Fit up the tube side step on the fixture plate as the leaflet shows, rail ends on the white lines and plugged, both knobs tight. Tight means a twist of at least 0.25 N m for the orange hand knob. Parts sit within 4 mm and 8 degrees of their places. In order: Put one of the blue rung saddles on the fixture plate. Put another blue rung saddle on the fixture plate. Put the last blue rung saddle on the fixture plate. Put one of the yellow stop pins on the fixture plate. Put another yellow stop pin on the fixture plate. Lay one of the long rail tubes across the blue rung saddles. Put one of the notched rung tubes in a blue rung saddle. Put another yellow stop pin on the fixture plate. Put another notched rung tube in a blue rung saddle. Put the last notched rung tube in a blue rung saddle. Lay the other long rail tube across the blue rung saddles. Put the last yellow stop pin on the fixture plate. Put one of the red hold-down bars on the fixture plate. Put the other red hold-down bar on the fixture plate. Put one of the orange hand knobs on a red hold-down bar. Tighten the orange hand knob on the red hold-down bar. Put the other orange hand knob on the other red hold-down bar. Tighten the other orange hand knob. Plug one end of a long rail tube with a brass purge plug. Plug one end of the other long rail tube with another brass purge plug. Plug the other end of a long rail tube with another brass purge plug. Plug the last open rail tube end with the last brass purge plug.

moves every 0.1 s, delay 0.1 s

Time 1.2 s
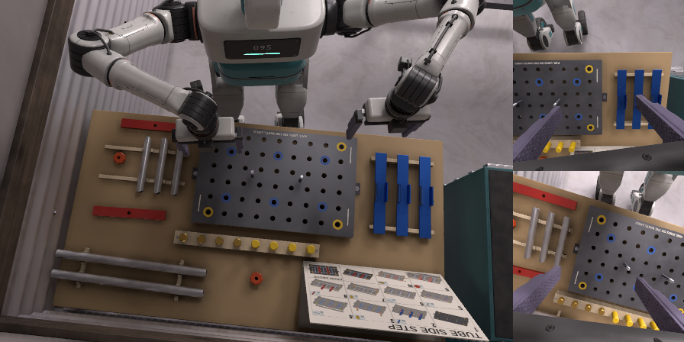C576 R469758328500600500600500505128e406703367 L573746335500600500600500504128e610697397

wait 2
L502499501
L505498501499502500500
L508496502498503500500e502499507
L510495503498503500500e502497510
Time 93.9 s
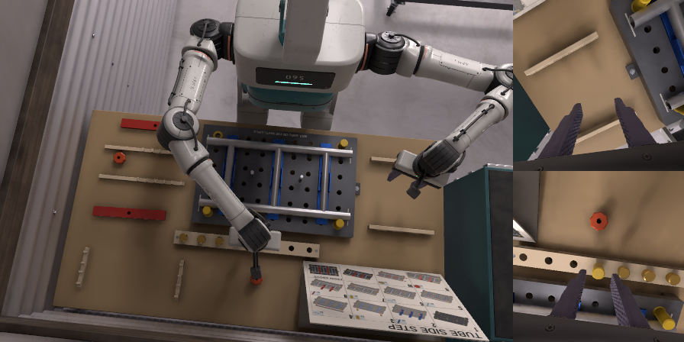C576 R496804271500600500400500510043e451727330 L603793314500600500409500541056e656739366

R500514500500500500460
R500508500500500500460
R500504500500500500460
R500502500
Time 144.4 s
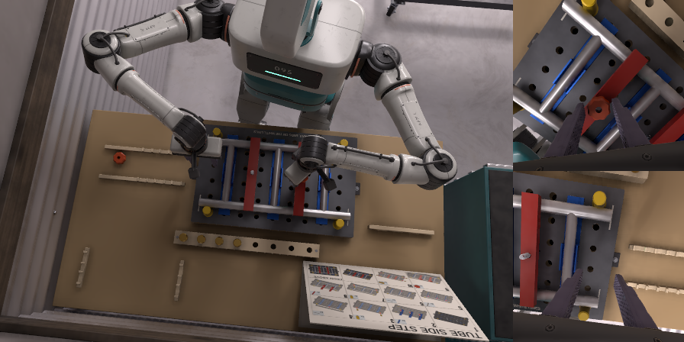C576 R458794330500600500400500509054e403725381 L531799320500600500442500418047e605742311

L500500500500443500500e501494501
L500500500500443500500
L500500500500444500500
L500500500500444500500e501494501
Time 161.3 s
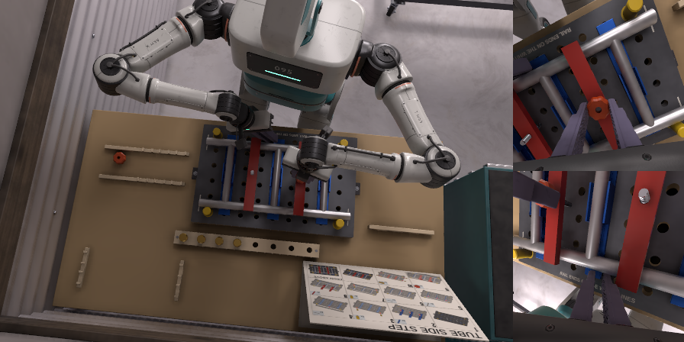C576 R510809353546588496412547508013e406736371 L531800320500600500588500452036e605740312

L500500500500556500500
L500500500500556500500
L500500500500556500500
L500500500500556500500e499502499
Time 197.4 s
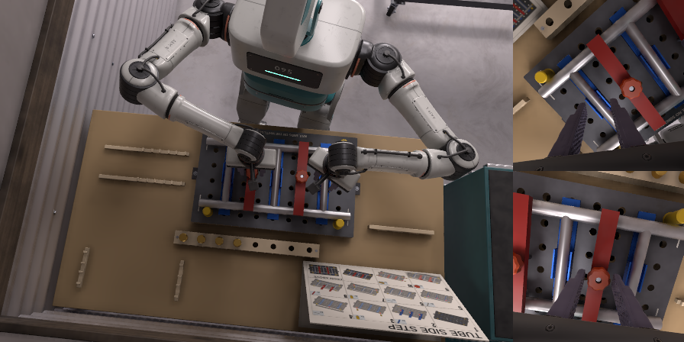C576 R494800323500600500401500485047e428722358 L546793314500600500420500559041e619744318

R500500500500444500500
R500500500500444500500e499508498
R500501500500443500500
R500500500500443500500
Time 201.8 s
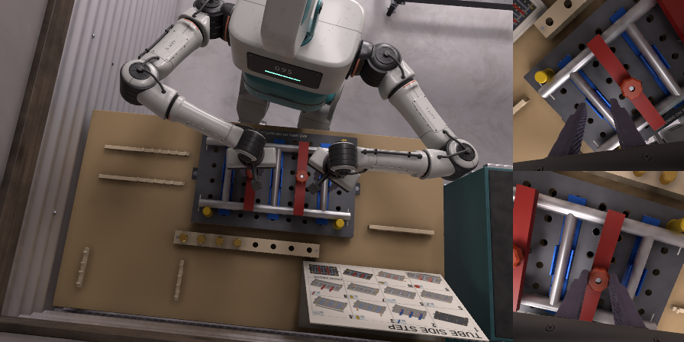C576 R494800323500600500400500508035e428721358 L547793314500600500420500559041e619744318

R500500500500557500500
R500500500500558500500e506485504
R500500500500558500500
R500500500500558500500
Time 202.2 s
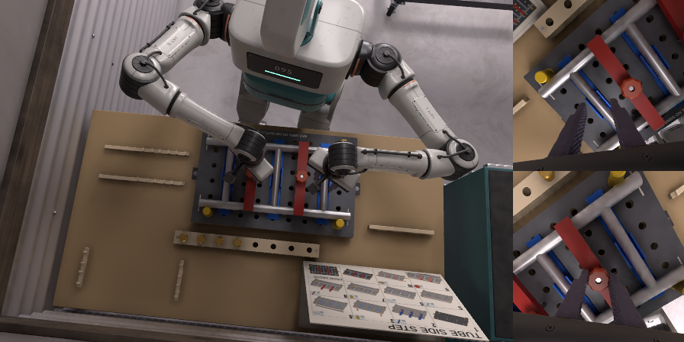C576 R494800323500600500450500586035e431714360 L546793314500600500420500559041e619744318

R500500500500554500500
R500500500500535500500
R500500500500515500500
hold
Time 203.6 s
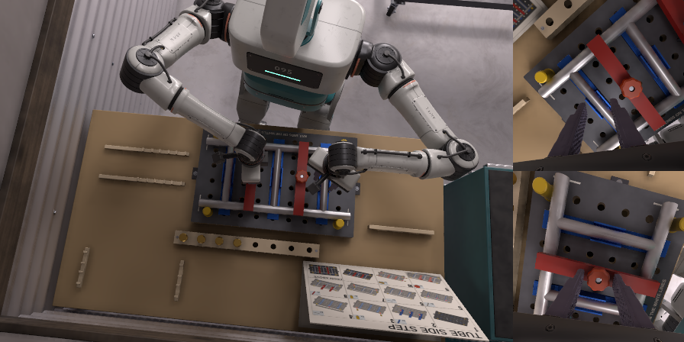C576 R494800324500600500500500600050e432710362 L546793314500600500419500558041e618744317

R492482495500496502500 L481499507500493500500
R483488490500492505500 L480499507500492500500
R471496482498481510500 L480500507500491500500
R460502474496471515496 L481500507500491500500
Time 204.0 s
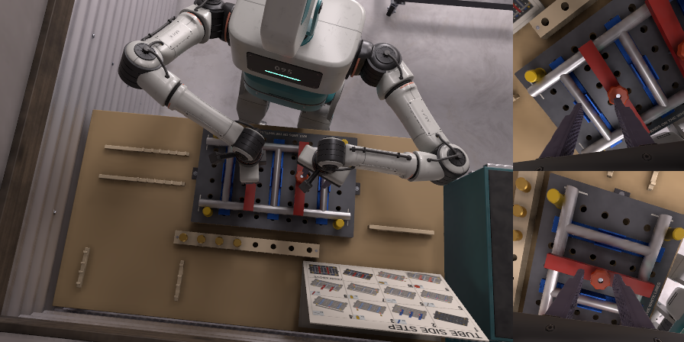C576 R489793320495600499490500599050e432709363 L538793317500600500413500549054e609743313

R454505470494465518500 L483503506500493500500
R453507467492463519492e494498505 L487507504500495501500
R454508465488462518500e486497511 L492510503500497501500
R455507464486461516500 L497512502e500501500
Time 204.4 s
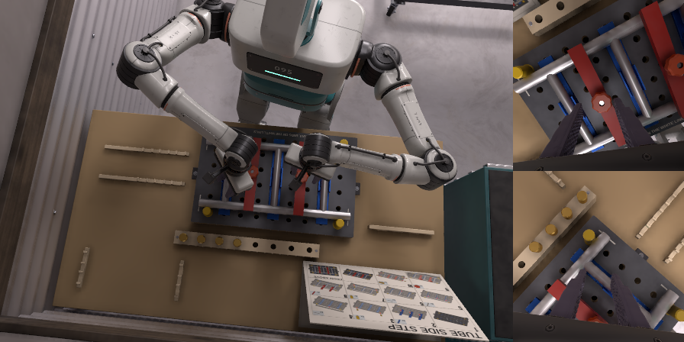C576 R469796307474595481441500581042e429709365 L531795320500600500408500540054e604744311

R456506464484462513500 L499513501e500504500
R459507465483463511500 L500512500e502506500
R466509468483465508500e449530531 L500508500
R472510473484469505500e449544533
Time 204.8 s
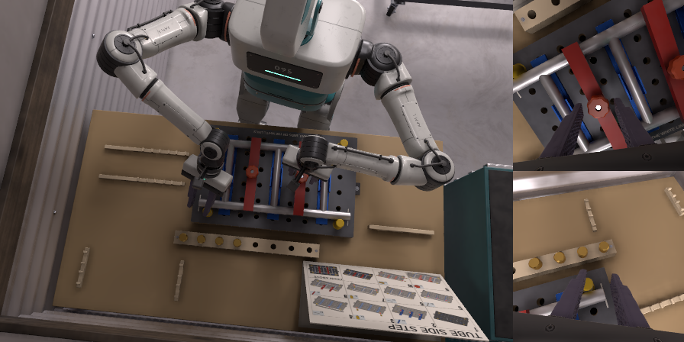C576 R451799291478581445407500536042e411715375 L531800320500600500408500539054e605745311

R477511481488479503500e463539526
R484511488493489501500e480525515
R493507494497495500500e492512506
Re498504502
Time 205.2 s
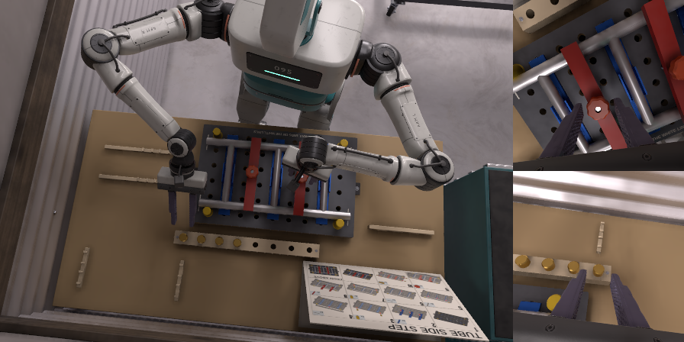C576 R442804284493571430400500510042e400727383 L531800320500600500408500540054e605745311

R500500500
hold
L500499500500500500460
L500500500500500500460
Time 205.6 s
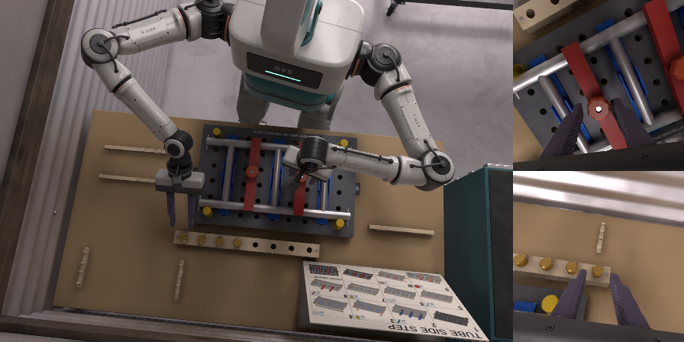C576 R442804284494571429400500509042e400727383 L531800320500600500408500540054e605745311

L500500500500500500460
hold
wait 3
L500500500500500500460
L500500500500500500490
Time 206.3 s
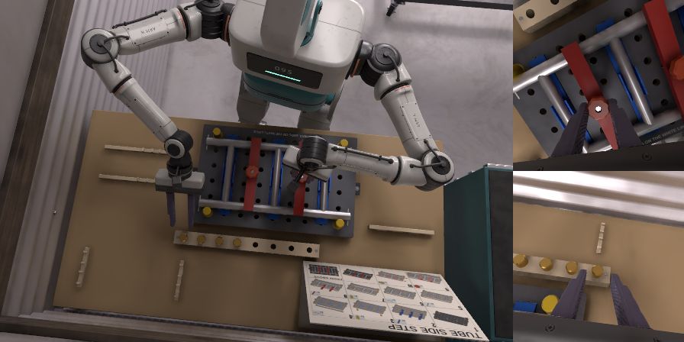C576 R442804284494571430400500509042e400727383 L531800320500600500408500540036e605746311

L500500500500500500490
L500500500500501500490
L500500500500507500500
L500500500500513500500
L500500500500517500500
L500500500500519500500
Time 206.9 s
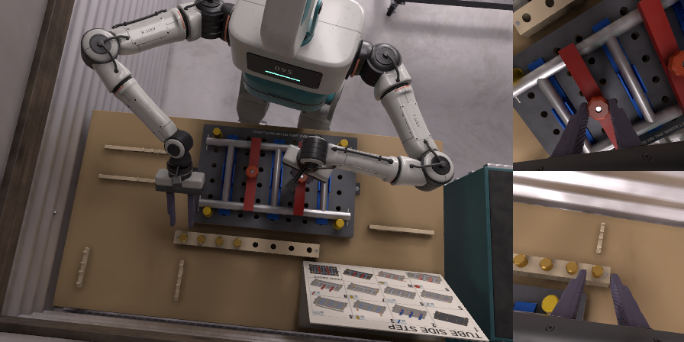C576 R442804284494571430400500509042e400727383 L531800320500600500413500549036e604746311

L501500500500519500500
L501500500500518500500
L501500500500512500500
hold
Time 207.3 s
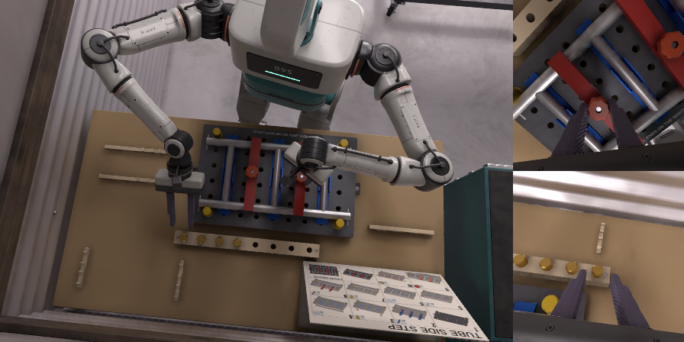C576 R442804284494571430400500509042e400727383 L531800320500600500426500567037e604747311

hold
L501500500500503499514
hold
hold
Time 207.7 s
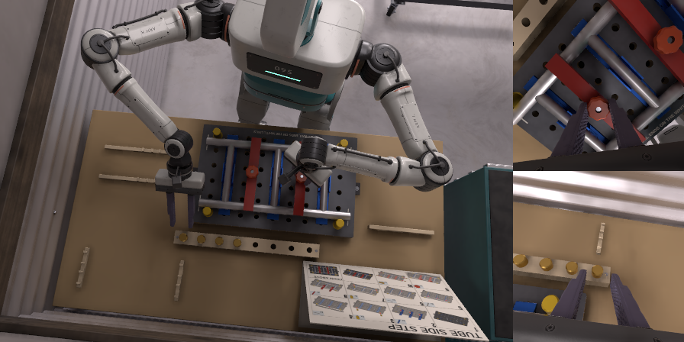C576 R442804284494571430400500509042e400727383 L531800320500600500427500568036e604747311

hold
hold
hold
R500501499 L499498500
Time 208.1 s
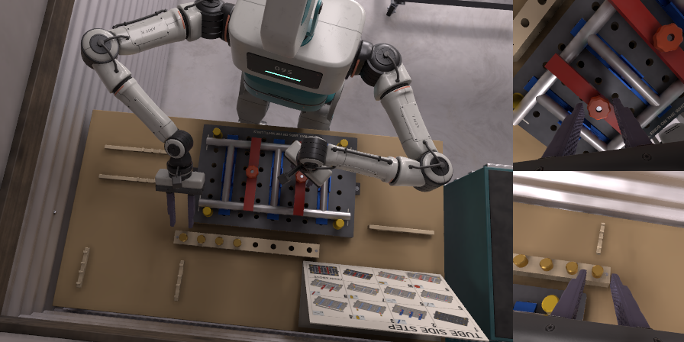C576 R442804284494571430400500509042e400727383 L531800320500600500428500570050e604747311

R500507493 L500490500e499493500
R500513487 L499482499499500501500e499486501
R499517483 L492482494498498502500e495490499
R499517483 L482488487496495504497e490495497
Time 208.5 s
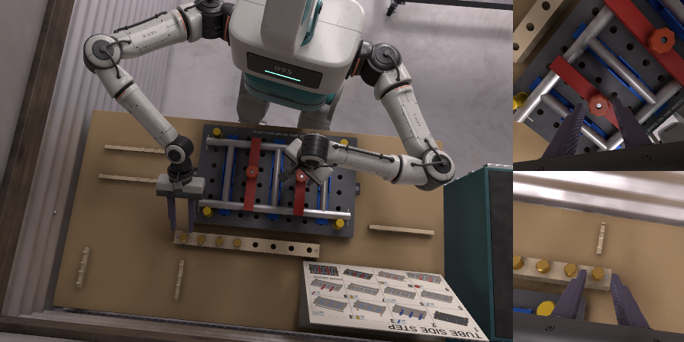C576 R442809279494571430400500509042e402730379 L530794319499600498428500569050e603743311

R498514486 L467495475491489508500e485495496
R499510491500500500460 L455501466485483512494
R499506495500500500460 L450504460480480513500
R500502497500500500460 L448504457478479513500
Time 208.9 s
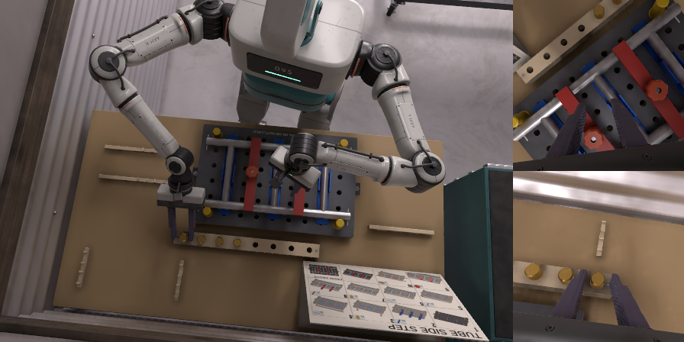C576 R441813275494571430400500509042e404733375 L512794305487597477414501551044e594742309

L448506456477479511500
R500500500500500500472 L450507457476479509500
R500500500 L454510460476480508500
L460514465478482506497
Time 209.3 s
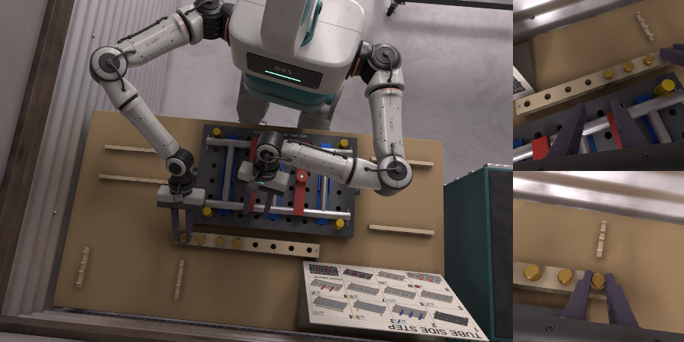C576 R441814274494571430400500509024e404733375 L491797287488581443402501522044e572743307

L473517476484488504500
L486518487491494502500
L495512495496497501500
hold
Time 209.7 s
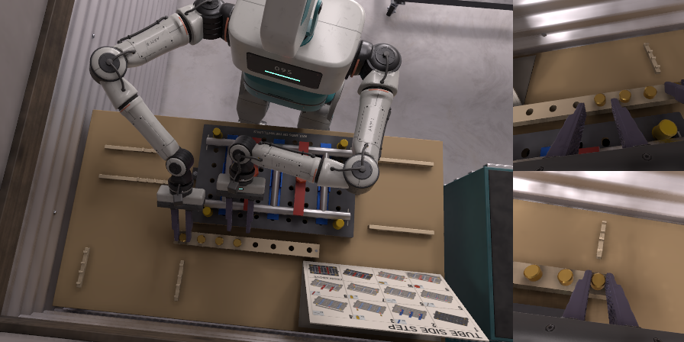C576 R441814274494571430400500509024e404733375 L484803280494571430400500509042e561747309

hold
hold
L500500499
hold
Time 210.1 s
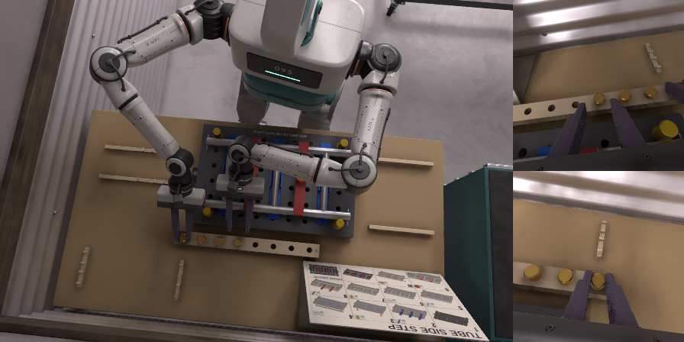C576 R441814274494571430400500509024e404733375 L483804280494571430400500509041e560748309

L500500500
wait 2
L499507493
L499514486
L499518482
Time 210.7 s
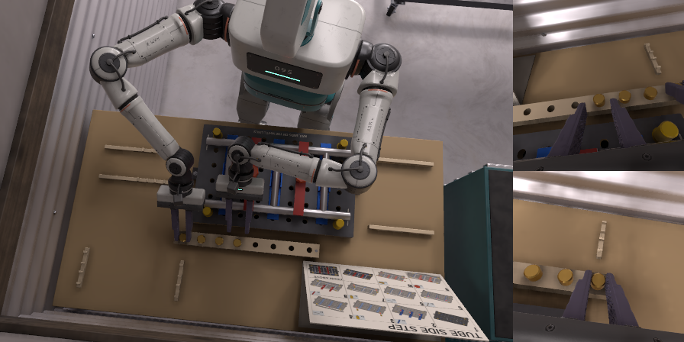C576 R441814274494571430400500509024e404733375 L483806278494571430400500509041e560749309

L499518483
L498514486
L498509490500501500460
L499506495
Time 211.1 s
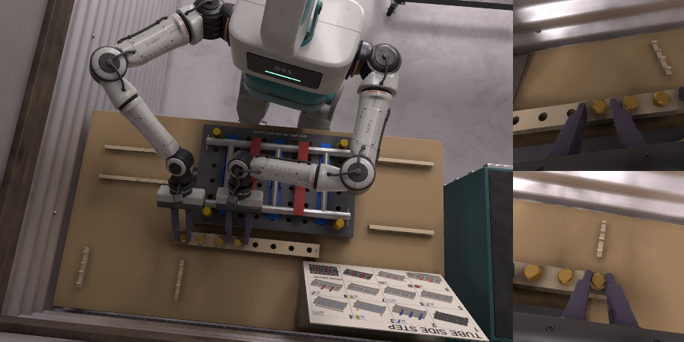C576 R441814274494571430400500509024e404733375 L483812272494571430400500509041e560752309

L500503497
hold
hold
hold
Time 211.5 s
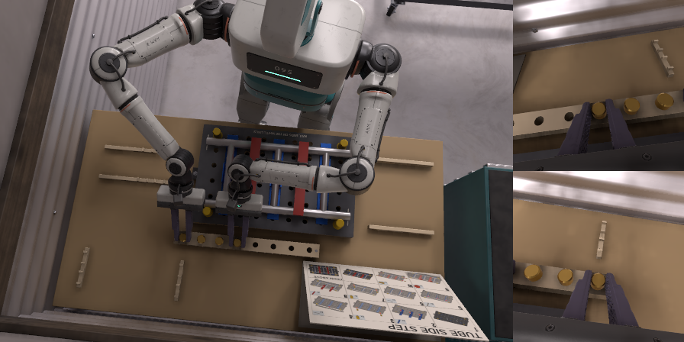C576 R441814274494571430400500509024e404733375 L482814270493571430400500510025e560753309

hold
hold
R500489500 L500489500
R500479500500501500500 L501476501
R498477503504505500500 L503465502502498500500
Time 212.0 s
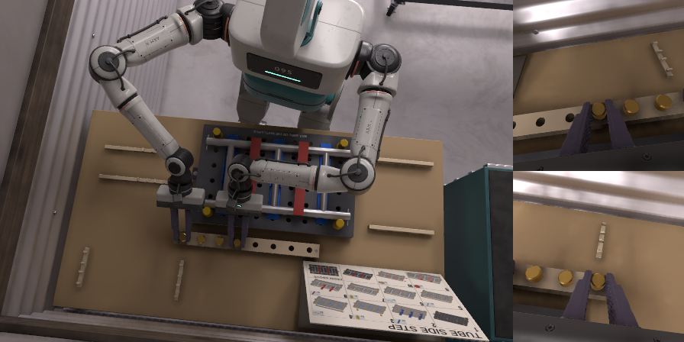C576 R441811274493571430400500509024e404732375 L482811270493571430400500510025e561752309

R496482509510511499500e512476495 L507460503504495500500
R494490515519520495500 L521458508510489500500
R493497522526527492500 L538461515516483500500
R495501527528530488500 L553475522520479502500e527481497
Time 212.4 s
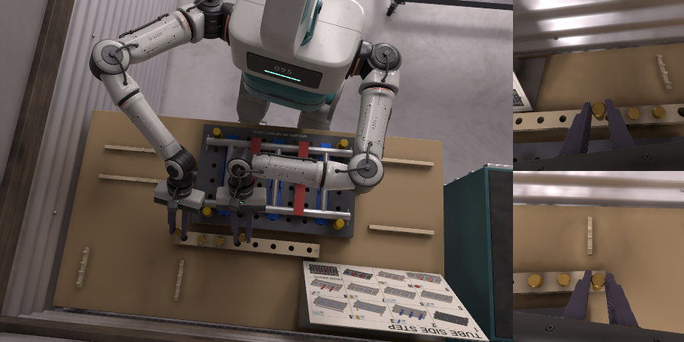C576 R439805279484584449405501531024e409723373 L489793273501578438400499498025e562744309

R498502528528531484500 L561491526522478503500e541475498
R500502528526532481500 L565501528523477505500e553473501
R502502527524532478500 L565505530523477506500e559487503
R503502525520531475500 L563506533522477508500e564503506
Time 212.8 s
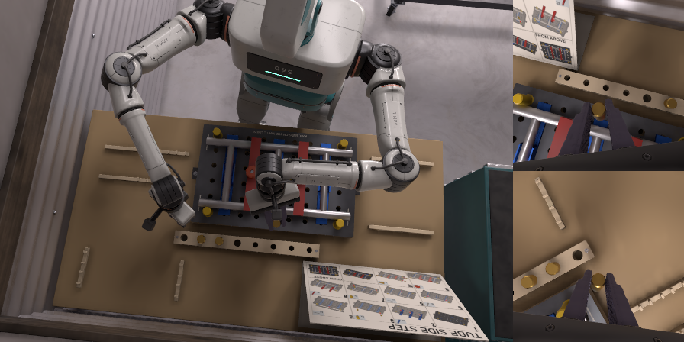C576 R438805292498600498435500576024e416726364 L518790286510595472407499462025e586733309

R503502522517531473500 L560506535521477510500
R504503519514531471500 L558506537520477512500
R505504516511531470500 L556505539519477513500
R504506512507530471500 L552504540518477514500
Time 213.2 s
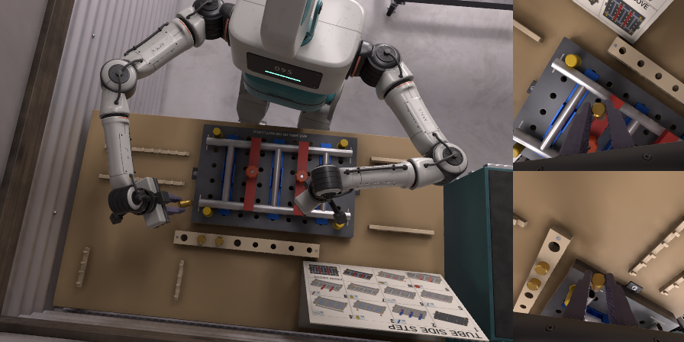C576 R440806300537592510471501596024e411734366 L540792299499600499423498437025e609738313

R503507508503527473500 L548504541516478515500
R503508504501520480500 L544504541514479516500
R502509501500513487500 L541503541512480516500
R501506500500506494500 L539502539511481516500
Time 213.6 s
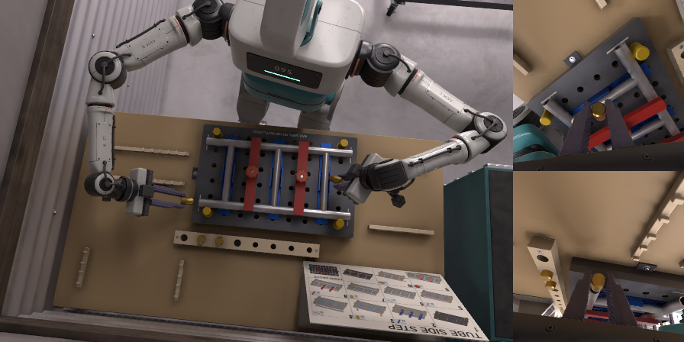C576 R441810303569572494508500600024e398747380 L562793318469594516450499413025e646747345

L537503538510481517500
L534507535508482517500
L531512532505483516500e509502595
L526522526504484515500e498504582
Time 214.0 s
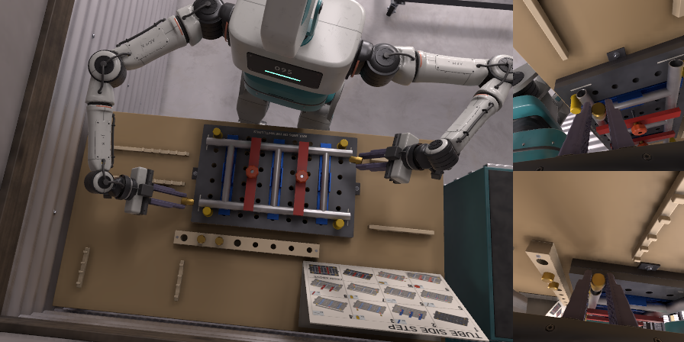C576 R441811303570571493510500600024e398748381 L577797333442581514475499403025e657748387

L521531520503486513500
L514533512502491508500
L507528506501495504500
L503517502
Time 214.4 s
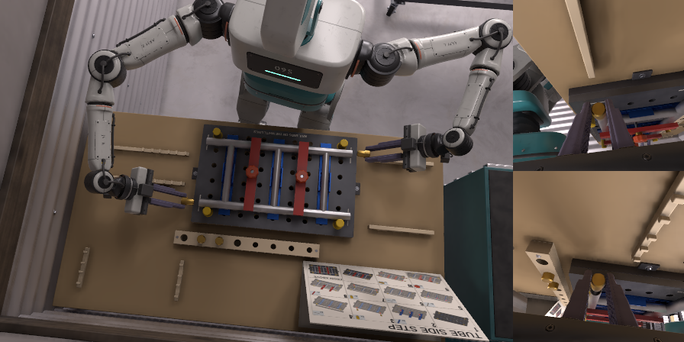C576 R441811303570571493510500600024e398747381 L583809339429571507490500400025e654748405

hold
hold
hold
hold
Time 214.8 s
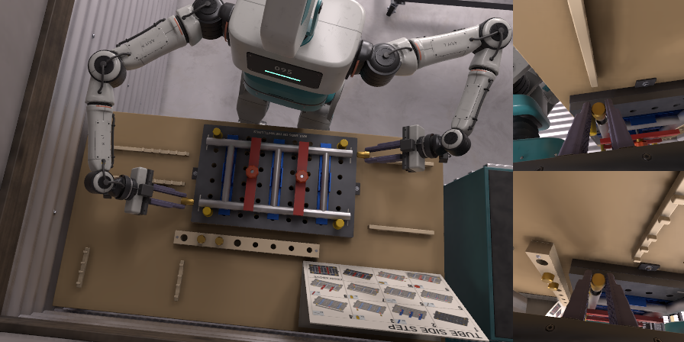C576 R441811303570571493510500600024e398747381 L584811340430571507491500400025e654748405

hold
hold
R501500501
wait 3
R507499499 L492500500
